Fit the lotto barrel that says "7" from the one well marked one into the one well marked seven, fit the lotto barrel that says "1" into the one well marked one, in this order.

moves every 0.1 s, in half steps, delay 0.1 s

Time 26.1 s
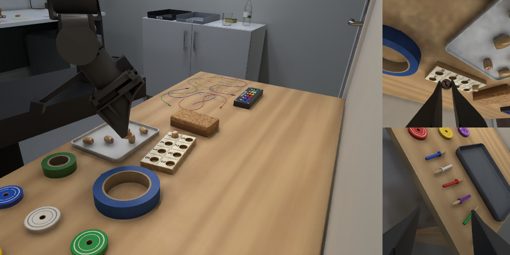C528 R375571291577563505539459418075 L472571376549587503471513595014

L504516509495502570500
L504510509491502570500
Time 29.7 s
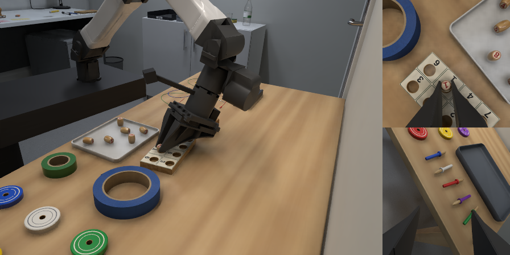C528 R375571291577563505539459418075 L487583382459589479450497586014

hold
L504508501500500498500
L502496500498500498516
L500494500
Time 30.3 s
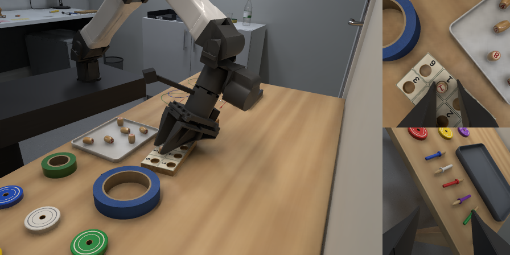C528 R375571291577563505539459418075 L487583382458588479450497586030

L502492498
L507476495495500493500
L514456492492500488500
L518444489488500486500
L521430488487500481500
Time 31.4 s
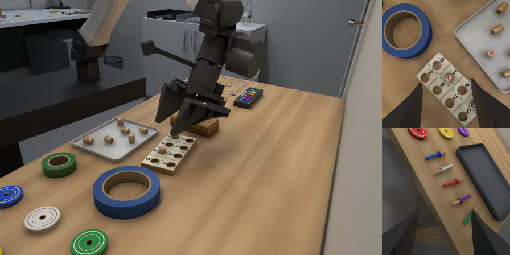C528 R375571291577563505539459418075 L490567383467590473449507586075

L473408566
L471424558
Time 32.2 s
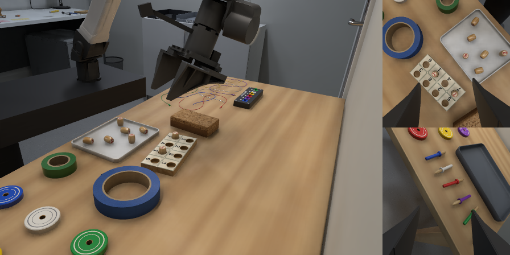C528 R375571291577563505539459418075 L487555391465590475449504586075

hold
hold
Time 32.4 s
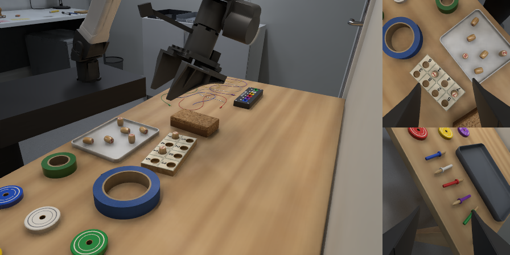C528 R375571291577563505539459418075 L487555391465590475449504586075

hold
hold
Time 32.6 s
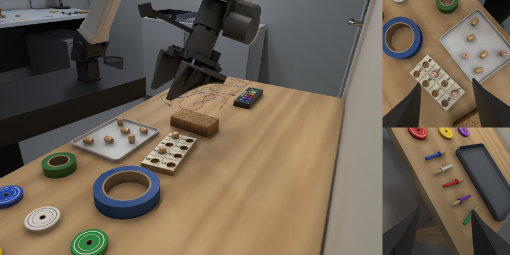C528 R375571291577563505539459418075 L487555391465590475449504586075

hold
hold
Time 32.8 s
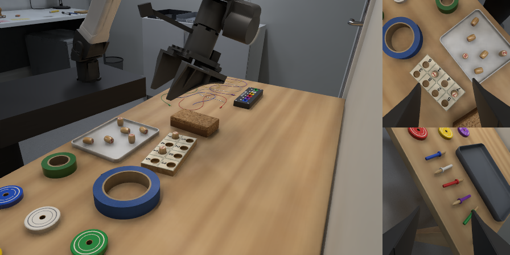C528 R375571291577563505539459418075 L487555391465590475449504586075

done
